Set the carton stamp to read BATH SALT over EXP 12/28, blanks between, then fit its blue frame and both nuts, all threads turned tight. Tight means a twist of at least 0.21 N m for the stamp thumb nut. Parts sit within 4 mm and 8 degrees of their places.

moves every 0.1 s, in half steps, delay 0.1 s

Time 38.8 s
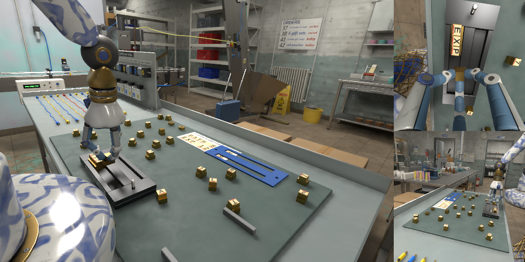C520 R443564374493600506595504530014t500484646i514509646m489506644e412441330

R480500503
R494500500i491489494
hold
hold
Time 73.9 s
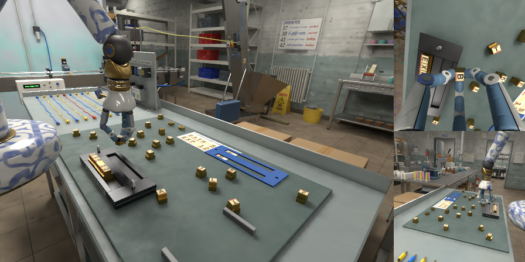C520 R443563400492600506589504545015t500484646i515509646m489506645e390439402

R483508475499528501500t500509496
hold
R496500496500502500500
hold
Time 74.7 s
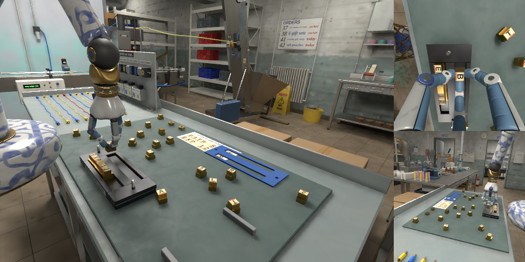C520 R439566395493599510598505521014t500484646i515509646m490506645e393438400

R496522499504500501500
R496524499
R497522500
R497518500e517530531
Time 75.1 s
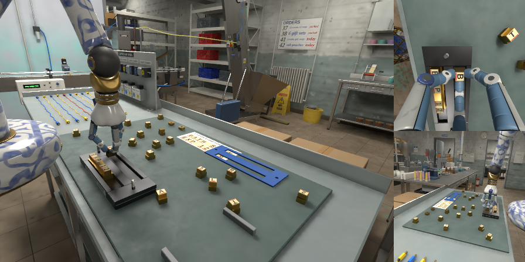C520 R439571395492599512598506521014t500484646i515509646m490506645e397441402

R497512500i490490494e513526530
R497508500e510522524
Rt500506497i493492496m504497498e509518520
Rt500502499i497498499m501499499
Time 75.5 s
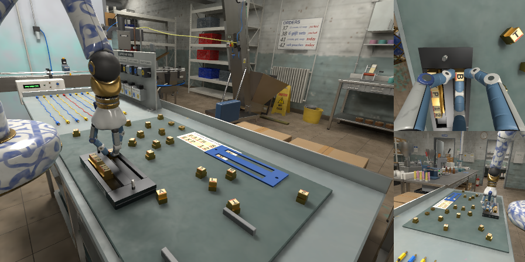C520 R438572396492599512598505521014t500484646i515509646m490506645e398442403

R497500497t500499500i500501500m499500500
Rt500499500i501501500m499501500
Rt500498500i502501500m498501500
Rt500498500i502501500m498501500
Rt500496500i504502500m495503501
Rt500496500i503501500m494503501
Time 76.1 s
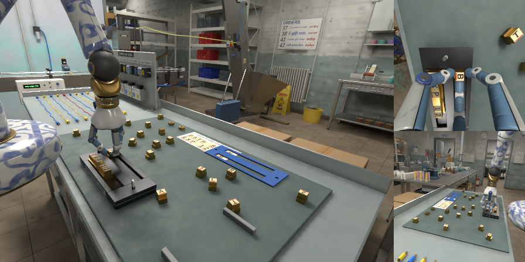C520 R438572396492599512598505521022t500480647i518511647m486508645e398442403

Rm495503501
R500498497m496502501
R500484497
R500470497501498499500
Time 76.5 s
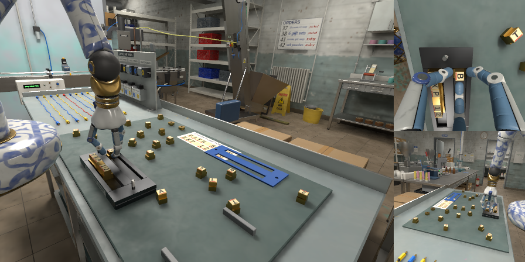C520 R439571396492599512598505521029t500477647i520512647m481511646e397441402

R507464487500492497500
R521468476500482497500
R542482460497464497500
R561494443496450496500e560530516
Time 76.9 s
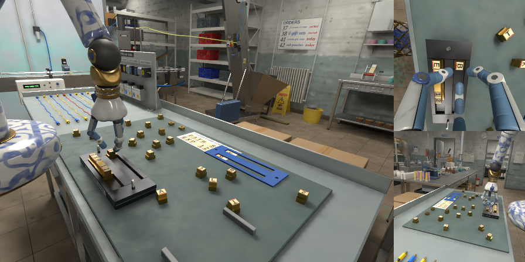C520 R443565391492599511594504535030t500477647i520512647m481511647e396438397

R574500430496438496500e578538514
R582502421496430496500e586540503
R585504418496428496500e589544494
R588506418496428496500e588546487
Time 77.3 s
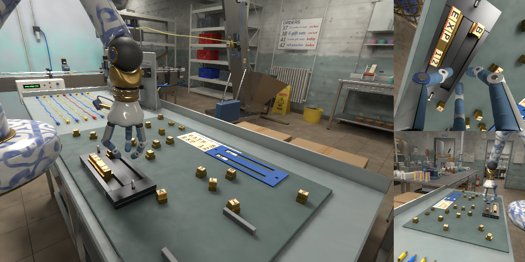C520 R460565376491599504567503574030t500477647i520512647m480511647e411443395

R586512419497428497500e589550483
R584516420496428499500e587554479
R577520427497434500500e577554478
R567518437497444500500e568552479
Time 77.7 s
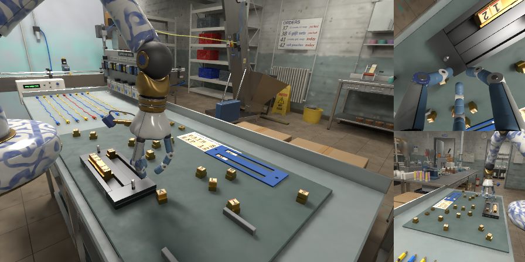C520 R478568360490600498523504597030t500477647i520512647m480511647e427450388

R547514454497460500500
R526510473499474499500
R510506487
hold
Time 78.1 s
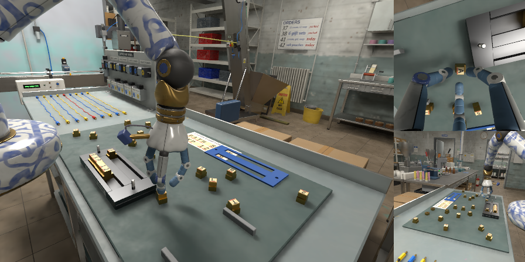C520 R485570353491599495502505600030t500477647i520512647m480511647e433454384

R499500499500500500500
hold
hold
R497488497t500499500i501500500m499501500
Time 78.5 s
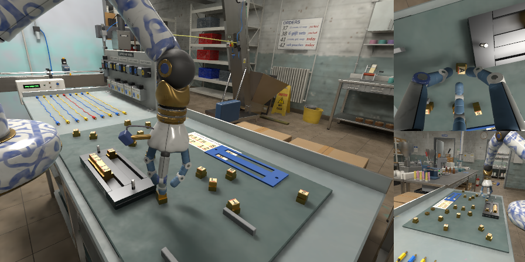C520 R485570353490599495502505600030t500477647i520512647m480511647e433454384

R497474497499502499500
R496476499500512497500
R497486500499528496500
R497494497497552494500
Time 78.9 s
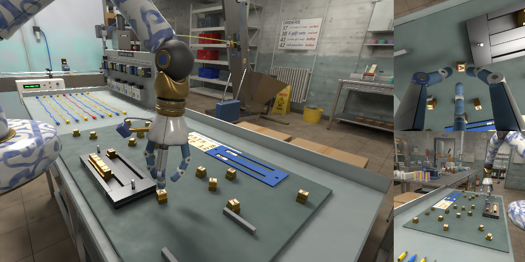C520 R485565353492600495511506599031t500476647i521512647m480512647e431452384

R496498499497574492500e506528534
R494500497497592492500
R494500497498602490500
R494502497500606492500e506534540
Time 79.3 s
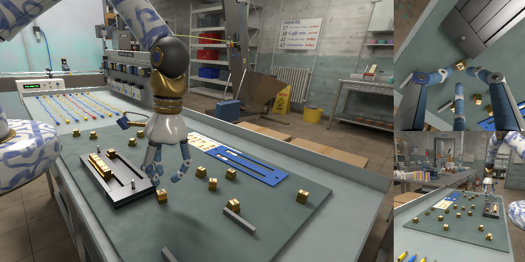C520 R485565353495600497567505574032t500476647i521512647m480512647e430453389

R494502497500608492500
R493502499500608492500
R494500497503608491500e505532535
R493500496504608493500
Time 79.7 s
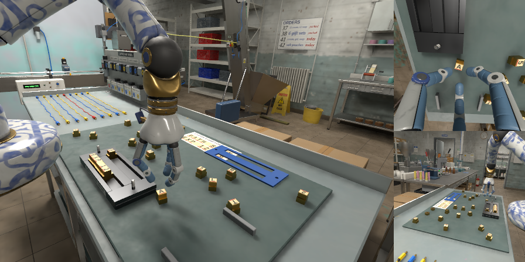C520 R484565353500600500600500505032t500476647i521512647m480512647e429457395

R494502497506608494500
R493504499506608494500e505536532
R494504497508608494500
R493508499508606494500e508538530
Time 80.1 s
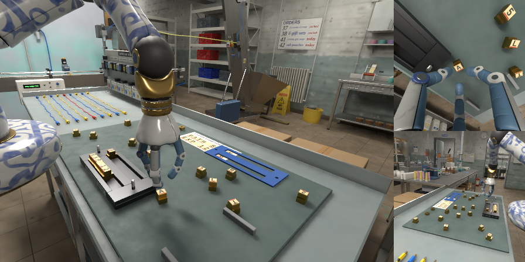C520 R483565354504600502575498433032t500476647i521512647m479512647e429460399

R493512496510606496500e509540528
R494514497508598497500e507538524
R494512497510582498500e507532518
R496508496507558498500
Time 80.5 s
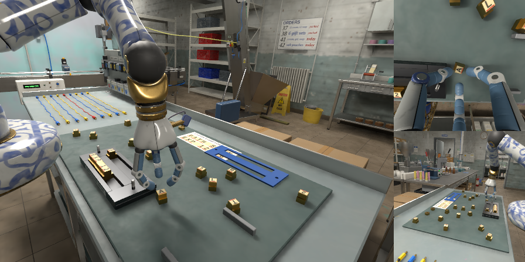C520 R483568353508600504515503401032t500476647i521512647m479512647e429465403

R497506497504538499500
R497506500503518500500
hold
R497502497500500500500
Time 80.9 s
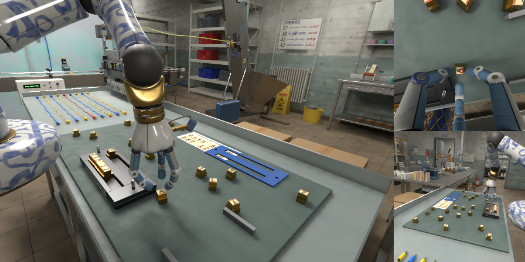C520 R483569353509599505497505400032t500476647i521512647m479512647e430466403

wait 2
R497504497
R497510497
R499518496
R497524494
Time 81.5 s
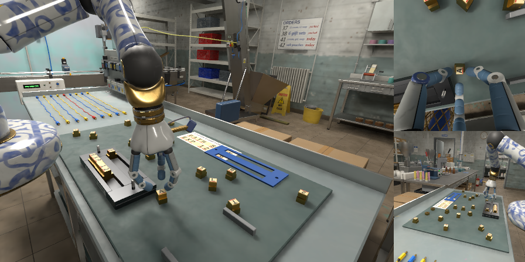C520 R482570353509599505497505400032t500476647i521512647m479512647e430466403

R497528497
R496528499t500503500i497498500m502499500
R499520499t500505500i495497500m504497500
R499512496t500505500i495497500
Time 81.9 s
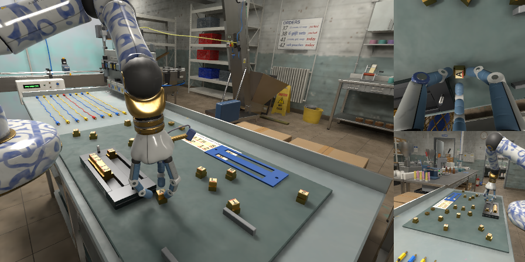C520 R482575353509599505497505400029t500478647i520511647m480511647e432469403

Rt500505500i495497500m504497500
R497502497t500505500i496498500m505498500
Rt500502499i497498498m502499499
Rt500504497i493496496m505497497
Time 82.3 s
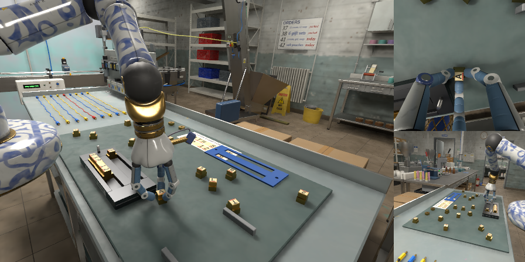C520 R482576353509599505497505400019t500482647i516509648m485508647e433469403

R499500499t500507496i488493493m508495495
R497484497t500508496i489493494m508495495
R497466500t500506498i493493496m505498498
R496448507t500505498i495494497m502500499e476490519
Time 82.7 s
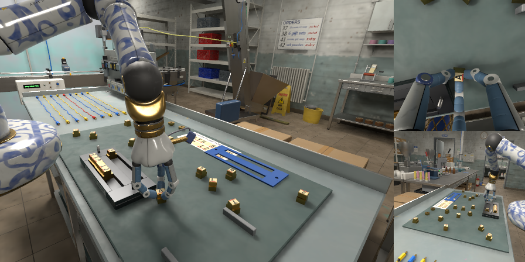C520 R482574353509599505497505400015t500483646i513509646m488506644e431467403

R495440520t500506498m503499499e466486526
R489456543t500507497i493493496m504498498e460492536
R485480564501500499500i492492495m505497497e455500543
R483496584t500508496m506497497e450508552
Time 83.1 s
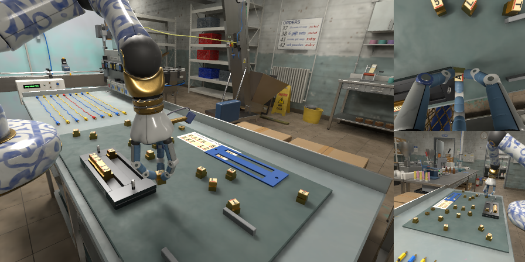C520 R481564359509599505497505400015t500483646i513509646m488506644e422462408

R482500594i492491495e446512553
R482502588e450516549
R483508575501500499500
R488526553
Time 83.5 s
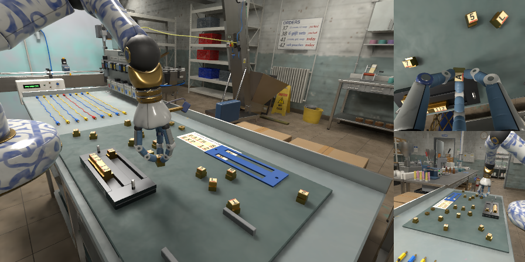C520 R477564378510599505497505400015t500483646i514509646m489506644e410462416

R492546531
R496552513
R499546501
R497530497
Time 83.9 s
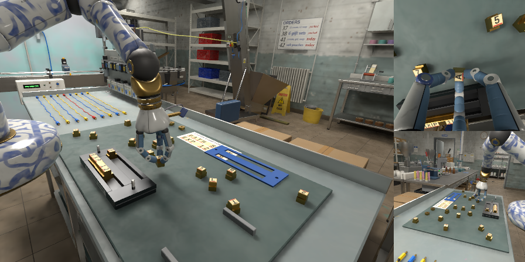C520 R476573384510599505497506400015t500483646i514509646m489506644e412466419

R497516497t500506497i494493496m503498498
Rt500502499i498497499m501499499
Rt500499500i501500500m499500500
R500498497t500499500i501501500m499501500
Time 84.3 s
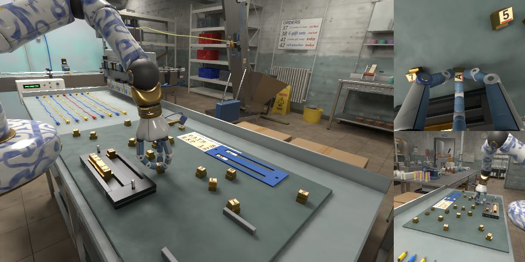C520 R476576384510599506497506400016t500482646i514509646m489506644e412467419

Rt500498500i501501500m498501500e504522510
Rt500498500i502501500m498502500
Rt500496500i503502500m496502501
Rt500497500i504502500m496502501
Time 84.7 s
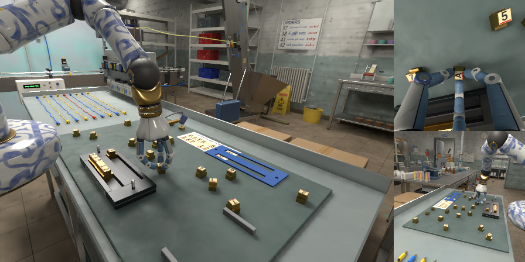C520 R476575384510599505497506400021t500479646i516510647m487508644e412468419

Rm495503501
R497498497m496502501
R497486497i501500500m497502501
R497472497499496499500m498501501
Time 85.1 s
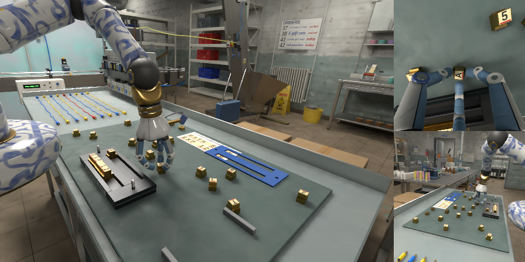C520 R476575384510599506497506400029t500477646i519512647m482510645e412467419

R499472499497486500500m499501501
R499480499497472500500
R501490499494450500500e510510501
R501498499490428502500e514512503
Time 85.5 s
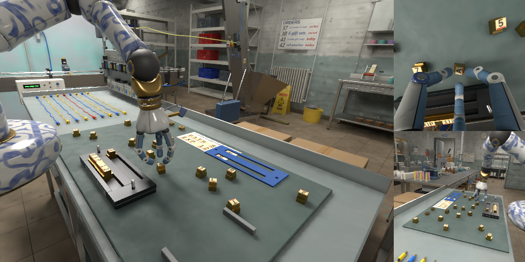C520 R476570384510599505512504401030t500477646i520512647m480511646e410464418

R500502500489408503500
R500502500489396503500e518506493
R501500499490394504500
R503500500490392504500e521508493
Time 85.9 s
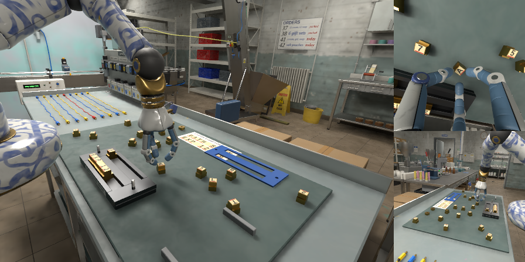C520 R477570384506600503571498429030t500477646i520512647m480512646e412461415

R503500500493392504500
R500502500494392506500e522506488
R500500500496394507500
R501500499496394507500
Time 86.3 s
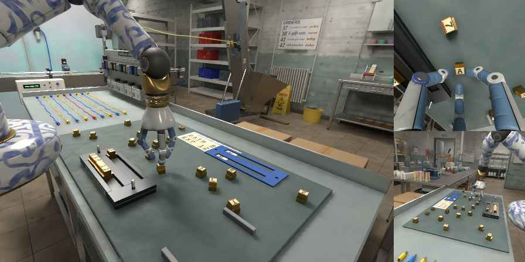C520 R477570385501600500600499490030t500477646i520512647m480512646e414459412

R501500499497392509500e527506487
R501500499500392508500
R500502500500392508500e527510487
R500502500502394510500
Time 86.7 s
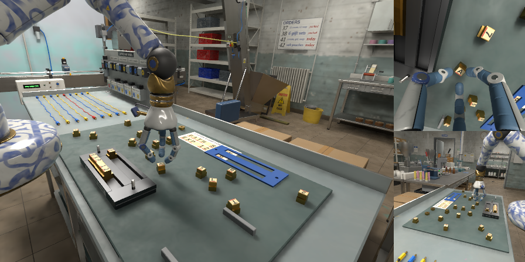C520 R478570385496600498572505570030t500477646i520512647m480512646e418455405

R500500500502402510500
R501500499503418508500e525512491
R501500499503440506500
R499502499501464504500
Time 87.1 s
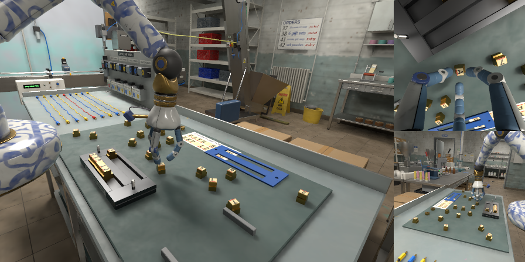C520 R478570385492600495514506599030t500477646i520512647m480512646e420453401

R499500499501482501500
hold
hold
hold
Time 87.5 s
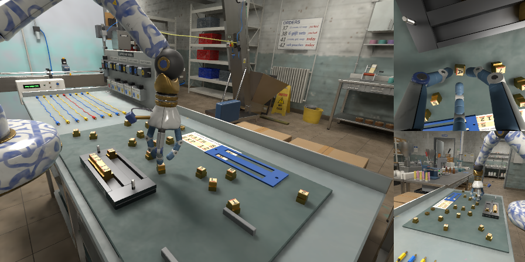C520 R478570385491599495502505600030t500477646i520512647m480512646e421453400

R499512499500508500500
R499522501500514500500
R500528500500512500500
R500526500t500502500i498498500m502499500
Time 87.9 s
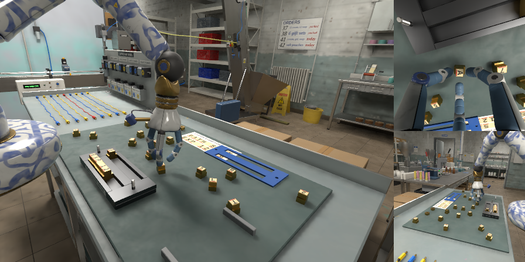C520 R478572386491599495508505600030t500477646i520512647m480512646e422455401

R499520499t500504500i496497500m504498500
R497512497t500504500i496497500m504498500
Rt500504500i495498500m504498500
Rt500504500i496498500m504497500
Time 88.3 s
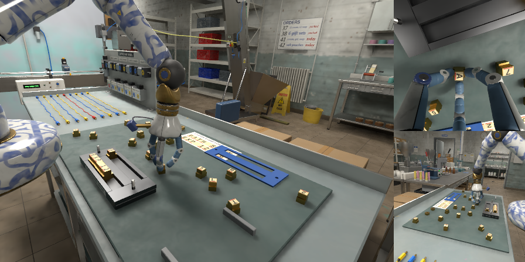C520 R479576386491599495509505599022t500481646i516509647m484510647e424457401

Rt500501500i498499499m501499500
Rt500503498i494496496m504497497
R499498499t500505497i491494495m506496496
R499484499
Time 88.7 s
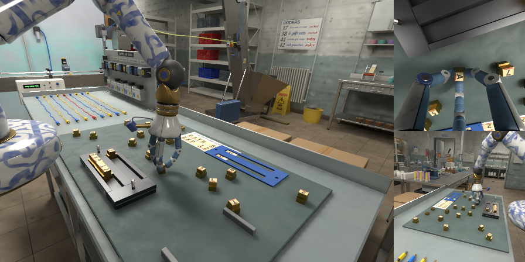C520 R478576386491599496509505599018t500482646i515509647m487507645e424457401

R496466499500502500500t500506498e495506511
R489450500500508500500i494495497m504499499e483494512
R479444502501518499500e475488512
R460458503500538497500t500507497i492493496m506497497
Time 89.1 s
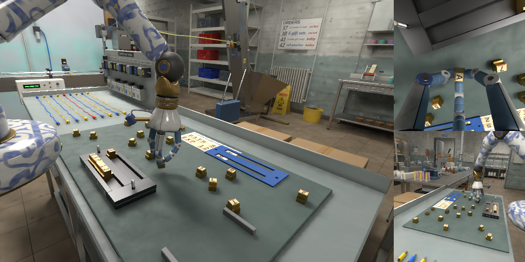C520 R478570386490599496511505599016t500482646i514509646m488506645e420453401

R441482507500558497500t500507497i491492495m507496497
R427496510500572497500t500508496m507496496
R417500511501582499500
R411500511501588501500e452498529
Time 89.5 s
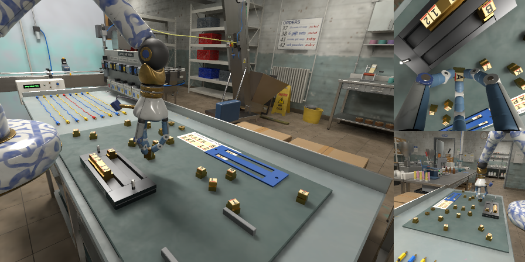C520 R465564388492600500553504585015t500483646i514509646m489506645e407445402

R412500513501586501500t500508497e452502529
R421500513500578503500e458502526
R429500510501568504500e465504522
R449500506501550504500
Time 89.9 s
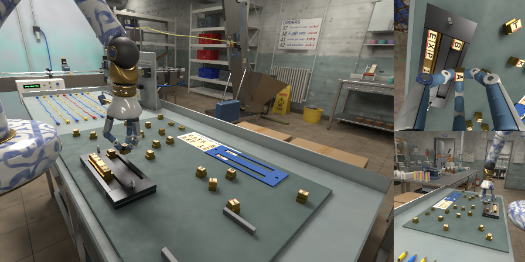C520 R448564391493600505591505540015t500483646i514508646m489506645e395442404

R469500503501532501500
R484500499
Ri491491494m506497497
hold
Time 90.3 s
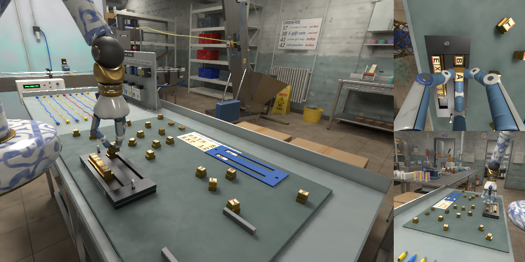C520 R442564392493599507597505522015t500483646i514508646m489506645e392441404

R499500499
R499502499
R499508499503498500500
R500514497503496500500
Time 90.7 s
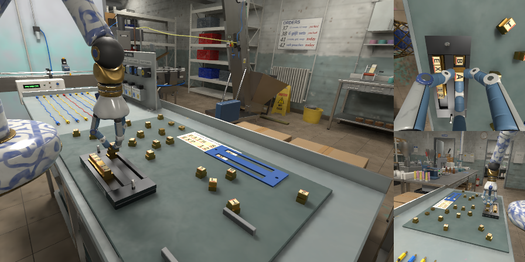C520 R442565392492599508597506522015t500483646i514508646m489506645e393441404

R500520497503498500500
R497524500
R497524500
R497520497
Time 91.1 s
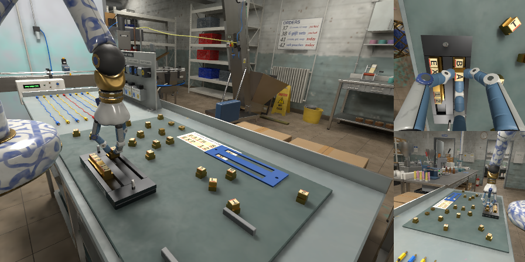C520 R442570392492599509597506523015t500483646i514508646m489506645e397443405

R496516499
R497514500m505496497
R497508500
R497504500t500506497i493493496m504497498
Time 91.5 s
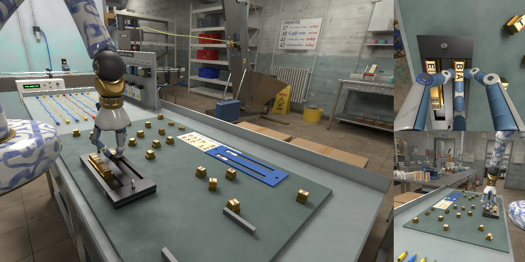C520 R442572393492599509597506523015t500483646i514508646m489506645e399445406

Rt500502499i498498499m501499499
R497500497t500499500i501500500m500501500
Rt500499500i501501500m499501500
Rt500498500i502501500m499501500
Rt500498500i502501500m498501500
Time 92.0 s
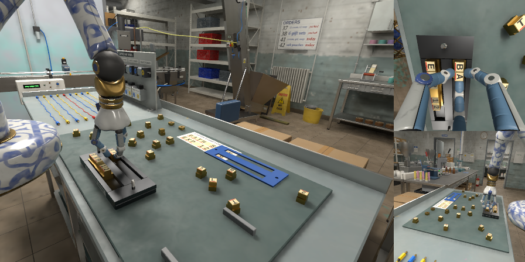C520 R442572393492599509597506523019t500481646i516510647m488507645e399445406

Rt500497500i503501500m497502500
Ri503501500m497502500
R499498499m496503501
R499486499t500499500i502501500m496502501
R501474496m496502501
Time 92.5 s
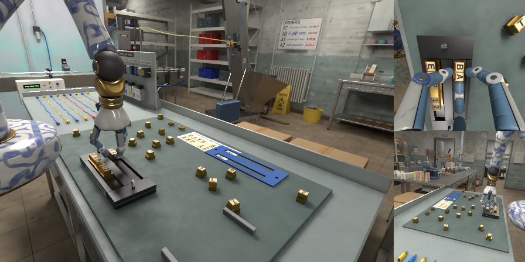C520 R442572393492599509597506523026t500478646i519511647m484510645e398444405

R513474490500508500500m497501501
R527484481497518500500m498501501e516524524
R552494470496534501500e540542533
R574498455494550500500e563558536
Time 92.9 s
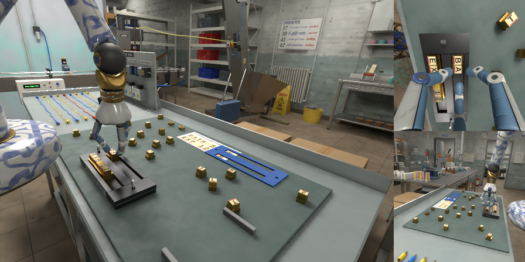C520 R446567390493599509599506515029t500477646i520511647m481511646e399444406

R595500442493562502500e580568530
R605500438493568502500e589576523
R609500436493572502500e594580513
R608500435493572499500e592580503
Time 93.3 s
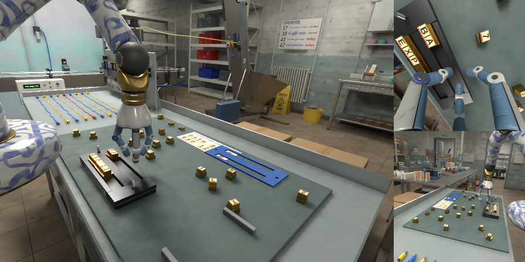C520 R466567379494600507595508470030t500477646i520511647m480511646e415456408

R609502433493574499500e590582493
R611502435493574499500e587582482
R611502435494572497500e584582470
R609502436493572496500
